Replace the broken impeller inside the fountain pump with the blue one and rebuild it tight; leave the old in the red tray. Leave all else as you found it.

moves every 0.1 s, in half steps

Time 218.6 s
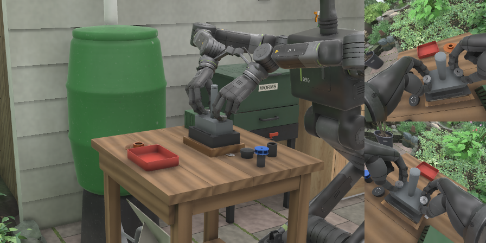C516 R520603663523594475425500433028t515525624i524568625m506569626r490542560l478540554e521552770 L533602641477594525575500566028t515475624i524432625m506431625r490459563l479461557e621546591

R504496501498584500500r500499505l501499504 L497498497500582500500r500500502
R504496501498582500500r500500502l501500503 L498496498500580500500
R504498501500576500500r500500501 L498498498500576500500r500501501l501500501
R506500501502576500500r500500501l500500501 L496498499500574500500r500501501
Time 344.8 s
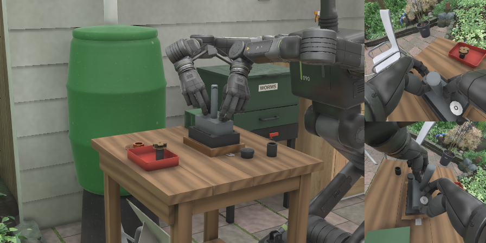C516 R520603663534594503511500401023t515528624i523565625m506567625r490540566l478539560e520562759 L532603642466594496490500599023t515473624i524435626m507435625r490460566l478461560e596545611

Rt500504500i500495500m500495500 Lt500496500i500506499m500505500
R502498500t500504500i500495500m500501500 L504498499500502502500t500499500i500502499m500500499
R502498502500510500500t501502499i500499499m500498499 L504498499500510502500t500495499i500504499m499503499r500500499
R502498502500520500500t501508498i499497499m500495498r500500498l501500499 L502498500500520500500t501488497i499507498m499505498r500500497l501500497
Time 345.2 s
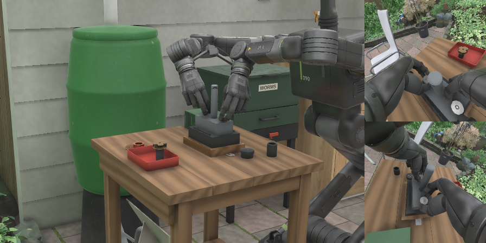C516 R520603662534594502506500400020t515530624i524563625m506566625r490540566l478539560e520562759 L533603641466594498494500600020t515472624i524438626m506437625r490460566l478461560e597545610

R503498503500536500500t501511497i499495498m500493498r500500497l501500497e501480533 L502496500500536500500t501483495i498509497m499508497
R503498503500550500500r500500497 L502496498500550500500m500507497r500500497
R501498504500564502500t501511497i499494498m499493498r500500497l501500497 L503496497500564500500i499510497m500508497r500500497l501500497e553500450
R503498503500570502500t501513496i499493498m499492497r500500497 L503496495500570500500t500484495r500500497
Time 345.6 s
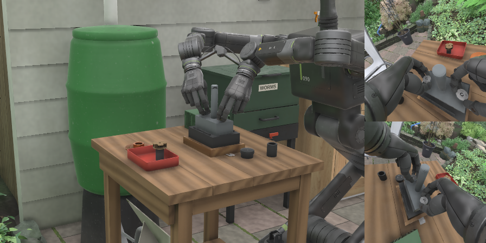C516 R520603662532594491471500404018t515531624i524562625m506565625r490540562l479539556e520556767 L532603641468594510529500596017t516470624i524438625m506437625r490460561l479461555e604545603

R503498505500574500500t501514496r500500497l501500498 L501496496500574502500r500500497l500500498e570504444
R503498505500574500500t501515495i499492498m500492497r500500497l500500498e507464515 L501498496500572502500i498510497r500500497l500500498
R503498505500574500500t501516495l500500498 L502496498500574500500
R505498505500576500500m500491497r500501498l500501498e499494486 L500498498500576500500r500499498l500499498
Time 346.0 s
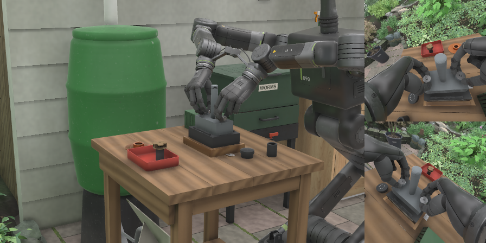C516 R520603663523594476429500430017t515532624i524562625m507565625r491540559l479539553e522548771 L532603641476594524572500570017t515470624i524438626m506437625r491460558l479461553e617546593

R505498503500580500500t501515495l500501498 L500498498502580500500
R505498503500584500500 L500498498502582500500e546512476
R505498503498582500500r499501499l500501499 L500498498502580500500r499499499l500499499
R505498503498580500500e502482424 L498498500500578500500
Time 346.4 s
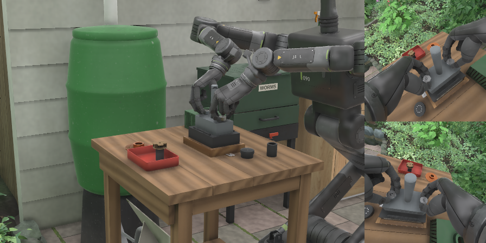C516 R520603662507594466403499478017t515531624i524562625m507565625r490541557l479541552e522547762 L532603641493594533598499522017t515470624i524438626m506436625r490459557l478459552e626549588

R505498503500576500500 L498498500500576500500
R505498503502574500500r500501499l500501499 L498498500500574500500m500509497r500498499l500499499
R505498503500574500500e514494411 L498498500502574500500
R505498503500570500500e519482418 L498498502502570500500
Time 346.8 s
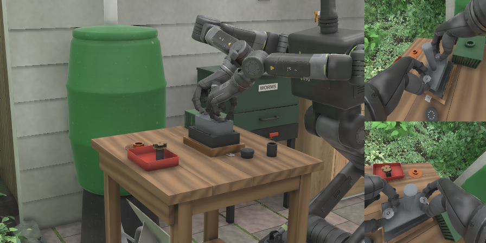C516 R520603662490594467404499528017t515531624i524562625m507565625r490542556l478542551e523545746 L532603641510594532596500472017t515470624i524438626m506436625r490457556l478458551e624555588

R505496503500564500500 L498498502502564500500
R505496503500552500500 L499498504502552500500
R503498503500538500500 L501498504502540500500
R503498503500522500500 L503496503500522500500
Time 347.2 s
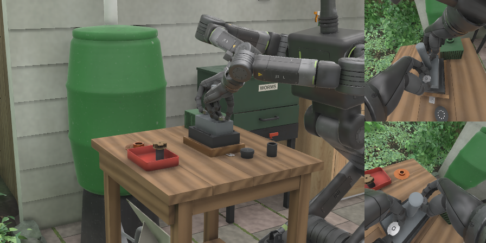C516 R520603662480594472417499555017t515531624i524562625m507564625r490542556l478542551e526543734 L532603641519594529583500444017t515470624i524438626m506437625r490457556l478458551e617562591

L503496503500510500500
hold
hold
R502498502500500500500
hold
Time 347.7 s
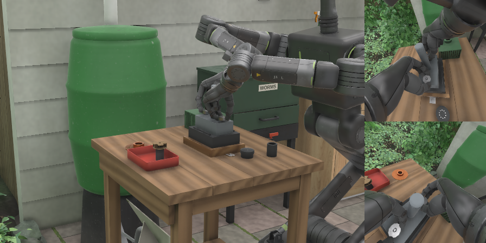C516 R520603662479594473419499559017t515531624i524562625m507564625r490542556l478542551e527544732 L532603641520594528580501441017t515470624i524438626m506436626r490457556l478458551e616562592

hold
hold
R502498502500500500500
hold
hold
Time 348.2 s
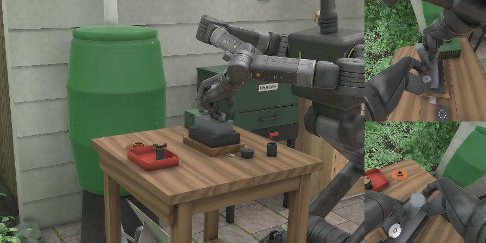C516 R520603662478594473420499560017t515531624i524562625m507564625r490542556l478542551e527544732 L532603641520594528581501441017t515470624i524438626m506436626r490457556l478458551e616562592

hold
Lt503485496
Rt500508498i499496499m500496499 Lt501492498i499505498m500505498
R501496504500498498500t500499500i500499500m500499500 L502498502500498498500t499500500i500500501m500501500
R501496506500490498500i500501500m500501500 L502498502500492498500t500501500i500499500m500499500
R501498504500480500500t500499500i500502500m500502500 L502498502500482500500t500501500i500499500m500499500
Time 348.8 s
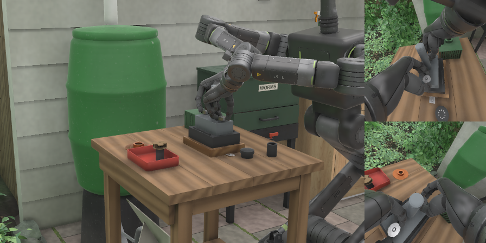C516 R520603662481594472417500556021t516529624i524563626m507566626r490542556l478542551e527544733 L532603641519594528582500443021t514471624i525437626m507435626r490457556l478458551e616562592

R501498504500468500500t500499500i500502500m500502500 L504498501500468500500t500502500i500498500m500498500
R499498504500454500500t500498500i500503500m500503500 L504498501500452500500t500503500i500497500m500497500
R497496505500442500500t500497500i500503500e484496569 L504498501500440500500i500496500m500496500
R497498503500432500500i500503500r500500501l500500501 L504498501500432500500m500497499
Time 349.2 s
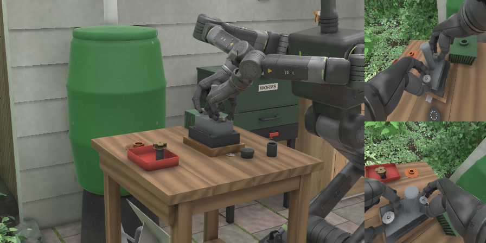C516 R520603663491594468403499526026t516526624i524567626m507569626r490542556l478542551e524543742 L532603641509594533597500474027t514474624i525433626m507431626r490457556l478458551e623558588

R497496503498428500500r500498503l500499501 L506498501500428500500
R497500503500428498500r500498506l501498505e489508584 L507498503500428500500i500498500r500502502l500501502
R497498503500428498500t499499500r500500504l500499503 L505498503500426500500i499499499m500501500r500501504l500501503e506472501
R496496501500424500500r500500503l501498503 L505498503500424498500t501501500r500501503l501502506
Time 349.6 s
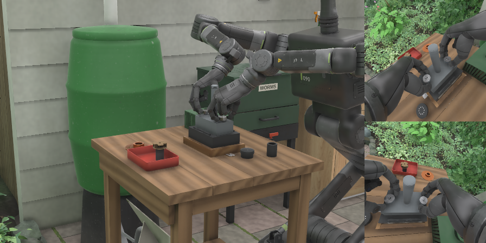C516 R520603663508594467403500477028t515525624i524568626m507569626r490541561l478540555e522544758 L533603641492594533597500523028t514474624i524431625m507430625r490458559l478459553e627550587

R498498500500420500500i499501500r500500502l501498503 L503498503500420500500r500501506l500501504
R498500498500420500500r500500502 L503496503500418500500l500500503
R498500498500418498500r500500502l500500502e502512536 L503496503500416502500r500501503l500500502
R498498498500422498500r500500502 L503496503500420500500r500500502
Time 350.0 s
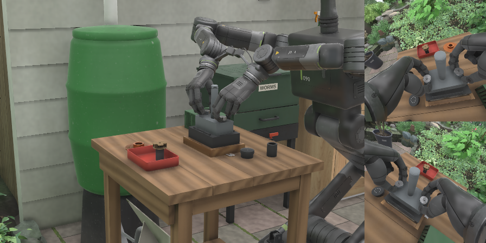C516 R520603663524594477429501429028t515525624i523569626m507568625r490540564l479538558e522548770 L533603641476594524571500570029t515475624i524431625m507431625r490460564l478460557e620548591

R497498497498426500500m499501500 L503498503500426500500
R499498494498426500500m499502500l500501501e490552492 L503498503500426500500r500500502l501500501e433488549
R499498496500424500500 L503498505500424500500e429484558
R502498498500426500500m500501500 L501498506500428498500e433480561
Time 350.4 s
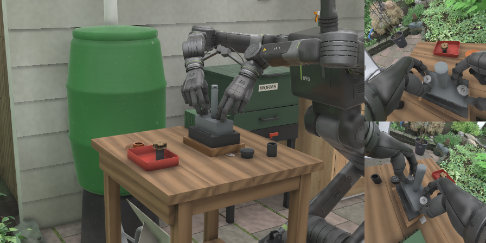C516 R519603662533594491472501404029t515525624i523569626m506569625r490540565l479539559e521555769 L533603641467594510528500596029t515475624i524431625m507431625r490460566l479460558e607546600

R503498497498430500500 L501498506500432498500l500501501
R505498497498442500500 L503498503500444500500
R505498497500456500500 L505498503500456500500
R506496499500472500500r500500501 L502498502500474500500
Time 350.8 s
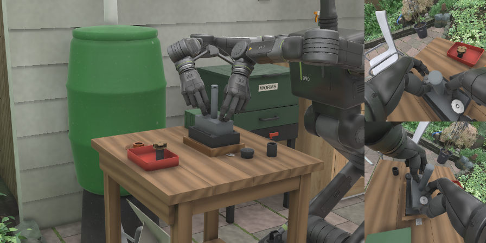C516 R520603662534594503508500400029t515525624i523569626m506569625r490540565l479539559e520562760 L533603641466594497492500600029t515475624i524431625m507431625r490460566l478461559e598545610

L502498500500488500500
Rl500500501 L502498500
R502498500
hold
Rt500502500i500495499m500497500 Lt500497500i500502500m500503500
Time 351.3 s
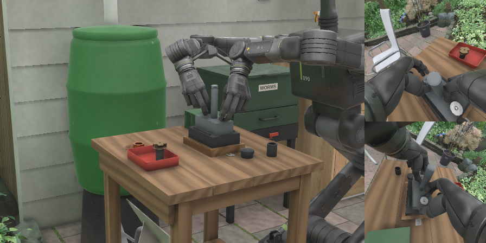C516 R520603662534594504511500401029t515525624i523569626m506569625r490540566l478539560e520562759 L533603642466594496489500599029t515475624i524431625m507431625r490460566l478461559e596545611

Rt500504500i500494499m500492500 Lt500496500i500508500m500505500
R500498500500502502500i500495500m500496500 Lt500496500i500504500
Rt500504500i500496500m501500500 L502498500500502500500t500496500i500505500m500505500
R502498502500504500500t500504500i500496500 L502498500500504500500t500501500i500500501m500505500
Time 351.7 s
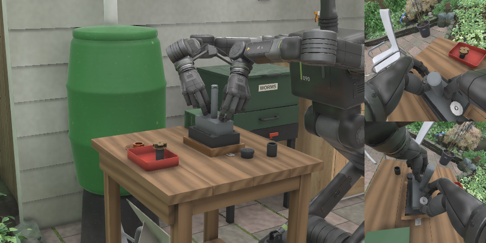C516 R520603662534594504510500400021t515529624i524563625m506566625r490540566l478539560e520562759 L533603641466594497490500600021t515472624i524437626m507436626r490460566l478461559e596545611

R502498502500512500500t500503499i500499499m500496499l501500499 L502498500500514500500t500496499i500502499m499501499e510490492
R502498502500522500500t501508498i499496499m499493498r500500497l501500497 L502498500500524500500t501489497i499505498m499503498r500500498l501499498
R502498502500536500500i499497499 L502498500500540500500t501488497m500504498r500500497
R501498504500548500500t501509498i499496499r500500497l500500497 L503498497500554500500r500500497l501500497
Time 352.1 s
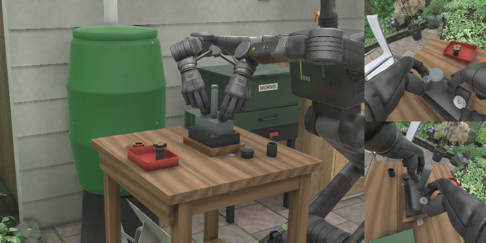C516 R520603662534594497492500400019t515530624i523563625m506565625r490540564l479539557e520561763 L532603642466594503510500600019t516471624i524437625m506437625r490460564l479460557e600544608

R501498506500560502500t501510497m500494498r500500497l500500498 L503498495500570500500t500489497i499506498m500505498r500500497l500500498
R503498505500568502500t501511497i499494498m500493498r500500497l501500498 L501498496500578500500r500500497l500500498e569504440
R503498505500572500500t501512497i499493498m500492498r500500497l501501498 L501498496500580500500t500488497m499506498r500500497l500500498
R503498505500574500500t501513496i499492498m500491497r500500497l500501498 L499498496502582502500t500486496i499507498r500500497l500499498e575514447
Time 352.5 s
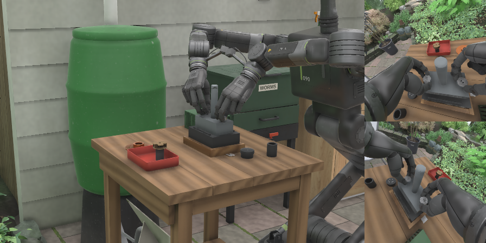C516 R520603662529594483448500414018t515531624i524563625m506565625r490540560l479540554e521554770 L533603641473594519559500581018t516470624i524437625m506437625r490460560l479460555e612545597

R503500505500574500500t501514496m500490497l500500498 L499498496502582502500t500484495i499508498m500507497l500499498
R505500503500574500500t501515495m499490496r500501497l500500498 L499498496502582500500r500499497l500499498
R505498503500574500500l500501498 L498498498500582500500l500499498e548514474
R505498503500574500500 L498498498500582500500l500499498
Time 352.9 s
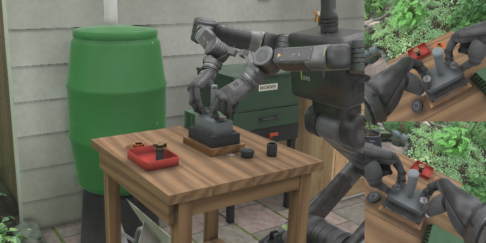C516 R520603662517594471414499449017t515531624i524562625m506564625r491541557l479541552e522548768 L532603641488594531593500538018t516470624i524437625m506437625r491459557l478459552e624548589

R505498503500570500500r499501499e499484447 L498498500500578500500t499485496r499499499
R505498503500570500500 L498498500502576500500
R505498503500568500500 L496498501502574502500
R505498503500566500500r500502499e507488425 L496498501502574502500m500508497r500498499
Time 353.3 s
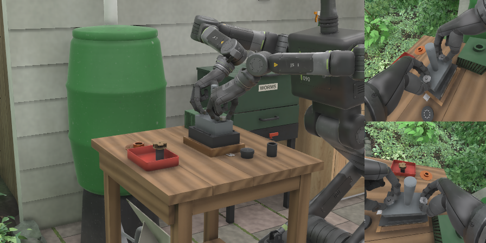C516 R520603662501594466400499494017t515531624i524562625m505564625r490542556l478541551e522545757 L532603641505594534599500487018t515470624i524438625m506436625r490458556l478458551e626552588

R505498503500568500500 L497498503502572500500
R504498501500570500500 L498498502500566500500
R504498501500568500500t501514496m500492497l500501500e514498423 L499498504502554500500
R504498501500562500500t501510497i499495498m501494498 L499498504500542500500
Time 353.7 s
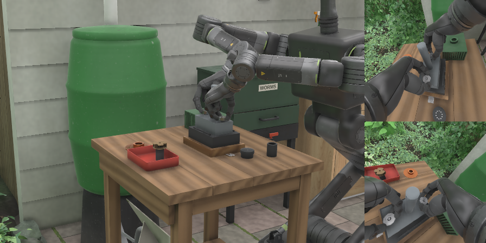C516 R520603662486594469408499539017t515530624i524562625m505564625r490543556l478542551e524544742 L532603641518594529585500448018t515470624i524438625m507436625r490457556l478458551e618561590

R504498501500548500500 L501496504500526500500
R504498501500536500500
R502498502500522500500
hold
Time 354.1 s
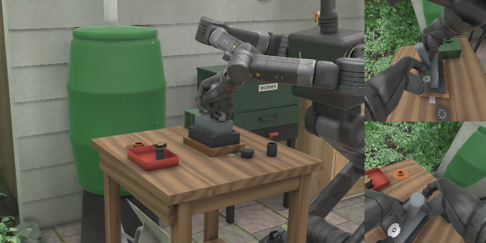C516 R520603662479594473419499559018t515530624i524562625m507564625r490543556l478542551e526545733 L532603641520594528581500441018t514470624i524438625m507436625r490457556l478458551e616562592

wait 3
R503496503
L501498504t502485495
R501496504t501511497
Rt501513496i499494498m499493497
hold
Rt501514496i498493498 L501496504
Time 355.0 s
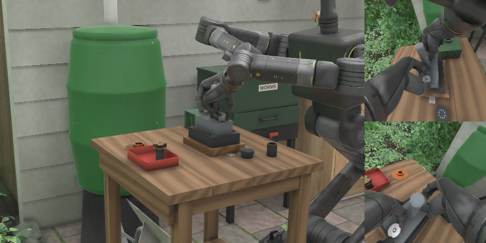C516 R520603662480594473419499558018t515530624i524562625m506564625r490543556l478542551e526545733 L532603641520594528581500442017t514470624i524438625m507436625r490457556l478458551e616562592

Lt502486496i499506498
Rt500506499i499497499m500497499 Lt501494498i499503499m500503499
Rt500499500i501500500m500501500 Lt500501500i500499500m500499500
R501498504500492500500t500499500i501501500 L503496503500492500500i500499500
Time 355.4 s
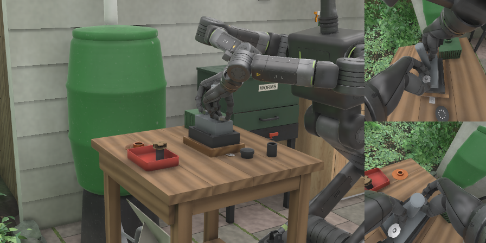C516 R520603662479594473419499558019t515529624i524562625m506564625r490543556l478542551e526545733 L532603641520594528581500441019t514471624i524438625m507436625r490457556l478458551e616562592

R501498504500480500500t500499500i500502500m500502500 L502498502500480500500t500501500i500498500m500498500
R501498504500464500500t500498500i500503500m500502500e490492539 L502498500500464500500t500501500i500497500m500498500e528480486
R499498504498450500500t500497500i500503500m500503500 L504498499500450500500t500503500i500497500m500497500
R497498505500438500500 L504498501498438500500m500498500
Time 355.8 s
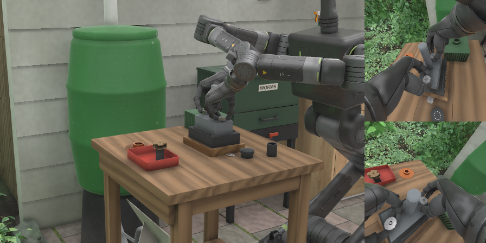C516 R520603662484594470410499544024t515527624i524565625m506566625r490543556l478542551e525544740 L532603641515594531590500456023t514473624i524435625m507433625r490457556l478458551e621558589

R497498505500432500500t500499500i500503500r500498504l501498503e486502577 L507500503498430500500i500497500r500502502l500501502
R497496503500428500500r500499503l500499503 L505498503500428500500t501501500r500501504l500501503
R497496503500428498500i499502500m501501500r500498506l500499504 L507496503502428500500r500503504
R496498501500428498500r500499504l500499502e495514581 L505498503502428500500r500501505l501501505e499478504
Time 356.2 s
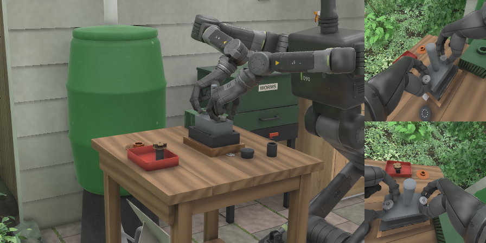C516 R520603663502594467400500492028t515525624i524568625m506568625r490542560l478541554e522545756 L533603641498594534600500507028t515475624i524432625m507432625r490459559l478459554e627549588

R496498501500424500500r500500504l500500502 L505498503500424500500r500500504l500501503
R498498500500420500500r500500502l500500502 L503498503500420500500r500500504l500500503
R498498500500418498500r500500502e501516555 L503496503500416500500l500500502
R498498498500420498500r500500502l500500502 L503496503500418500500m499500500r500500502
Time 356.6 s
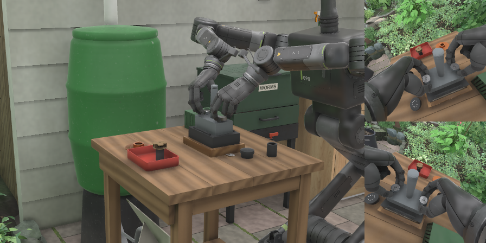C516 R520603663520594473418501442028t515525624i523569625m507569625r490541564l478540557e522548769 L533603642481594529582499557028t515475624i524431625m507431625r490460564l478460558e622547590

R496498499498424500500r500500502 L503496503498422500500r500500501
R497498497498426500500r500499501 L503498503498424500500r500500501
R497498497500428500500r500499501l501499501e491550488 L503498503500426500500l501500501e431488551
R501498496500424500500 L503498503500424500500
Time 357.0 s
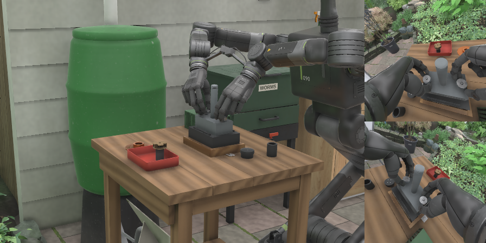C516 R519603663530594486456501410028t515525624i523569625m507569625r490540566l478540559e521553770 L533603642469594515543500590028t515475624i524431625m506431625r490460566l478460559e610544599

R503498497500428500500 L503498503500428498500e437480560
R503498497498432500500 L503498505500434498500l500501501
R505496497498444500500 L503496503500446500500
R505498497500458500500 L503500503500460500500
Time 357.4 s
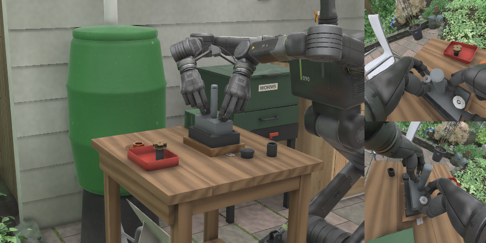C516 R519603663534594500500500400028t515525624i523569625m507569625r490540566l479539559e520562762 L532603642466594500500500600028t515475624i524431625m506431625r490460566l479461560e599542609

R503498497500476500500 L502498502500476500500
R502498500
hold
R502496502500500502500
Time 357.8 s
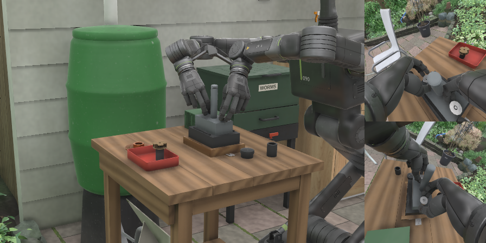C516 R520603663534594503511500401028t515525624i523569625m507569625r490540566l479539559e520563759 L532603642466594496489500599028t515475624i524431625m506431625r490460566l479461560e596543612

R502498500
hold
hold
R503500497 L503500497
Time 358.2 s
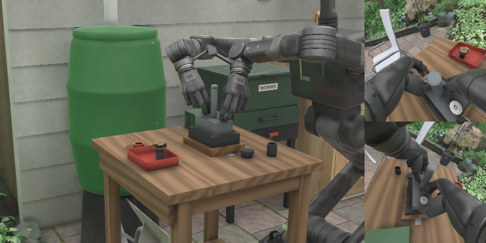C516 R520603663534594504511500401028t515525624i523569625m507569625r490540566l479539559e520563759 L532603642466594496490500599028t515475624i524431625m506431625r490460566l479461560e596543612

hold
hold
L502498498
hold
Rm499501501
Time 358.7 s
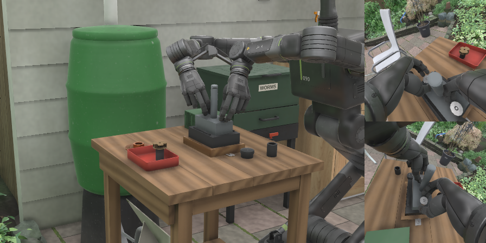C516 R520603662534594504511500401028t515525624i523569625m507568625r490540566l479539559e520563758 L533603641466594496490500599028t515475624i524431625m506431625r490460566l479461560e597543611

R502498500t500504500i500496500m500496500 Lt500497500i500504500m500504500
L500496500t500496500
R500498500500502500500t500504500i500495500m500495500 Li500504500m500504500
Rt500501500i500495500m500496500 L500496500500502500500t500501500i500504500m500504500
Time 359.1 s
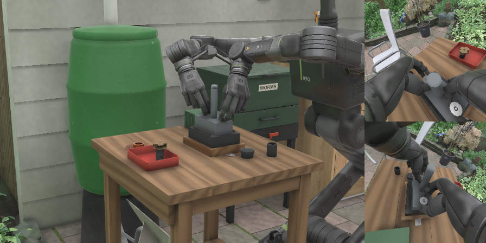C516 R520603662534594503510500400021t515528624i524564625m507565625r490540566l479539559e520563758 L532603641466594496490500599022t515473624i524436625m506436625r490460566l479461560e596543612

R502498502500506500500t500499500i500495500m500501500 L502498500500506500500i500504500m500504500
R502498502500514500500t500505499i500499499m500498499 L502498500500516500500t500498500i499500500m500501500
R503498503500528500500t501512497i499497498m499495498r500500497l500500498 L502498500500528500500t501491498i499502499m500502498r500500498l500499498e520494479
R501498504500544500500t501514496i499496498m499494498 L502498500500544502500t501487497i499504498m500504497r500500497l501500497
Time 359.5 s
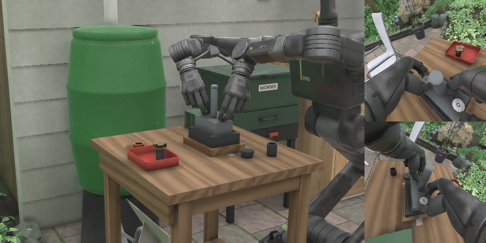C516 R520603662534594499497500400019t515530624i524563625m506564625r490540565l479539558e520562761 L532603641466594501503500600019t515472624i523437625m506437625r490460565l478461559e598543609

R503498503500558502500t501511497r500500497l501500497e505464542 L502498498500556502500m500505498r500500497l501499497
R503498503500568502500r500500497 L503498495500568500500i500505499r500500497l501499497
R503498503500574500500t502512497i499494499m500494499r500500497l501501498 L501496494500574500500r500500497e566502445
R503500503500576498500t501510498m500495499r500500497l500500498 L501498496500576500500m500506498r500500497l500500498
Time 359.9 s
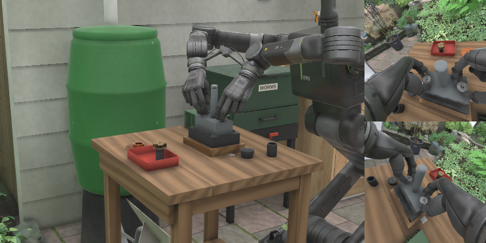C516 R520603662530594486458500409018t515530624i524563625m506564625r490540561l479540555e521554770 L532603641469594514542500591019t516471624i524438625m506437625r490460561l479460556e609543600

R505500505500576498500r500500497l500500498e503482503 L499498496500576500500t500487497i499506498m500506498r500500497l500500498
R505500505500578500500t502511497m500495498l500500498 L499498496502578500500t500485496i499507498m500507498l500500498e566518455
R505500503500580500500i499494498r500501498l500501498 L499498496502580500500m500507497r500499497l500499498
R505500503502582500500t503513496i499493497m500493497r500501498l500501498 L499498496502580500500l500499498
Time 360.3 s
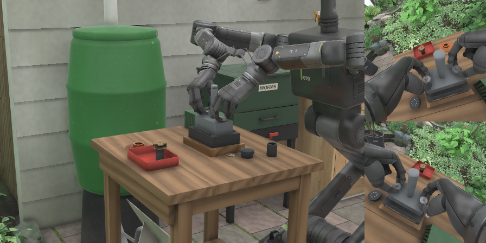C516 R520603663519594472419500442018t515530624i524563625m506564625r490540558l479540553e521550769 L532603641481594528582499557018t516471624i524438625m506437625r490459558l479460553e622545591

R504498501500584500500t502514495i498492497 L498498498502580500500e535514480
R504498501500580500500t502515495m500493497r499501499l500501499 L498498498502576502500m500508497r499499499l500499499
R506498501500574500500 L498498498500574502500
R506498501500574500500i499492498r499501499 L496498499500574502500e487552497
